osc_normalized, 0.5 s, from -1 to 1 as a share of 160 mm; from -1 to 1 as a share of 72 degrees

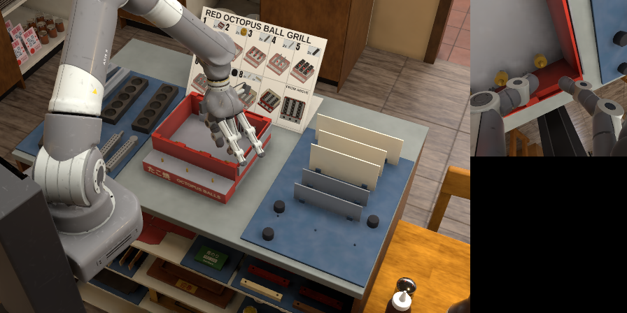R 549 15 967, -14 -21 -97, -22 -95 24, 27, tips 0 -26 176, 30 125 157, 0 24 178, -30 124 157. Base. Camera -349 -769 2146, 53 45 -72, 63 -77 -1

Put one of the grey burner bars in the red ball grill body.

[0.001, -0.001, 0.026, 0.000, 0.000, 0.000, 0.59, 0.000, -0.027, 0.004, 0.000, -0.015, 0.005, 0.000, 0.018, 0.007, 0.000, -0.008, 0.004, 0.000, 0.000, 0.000]
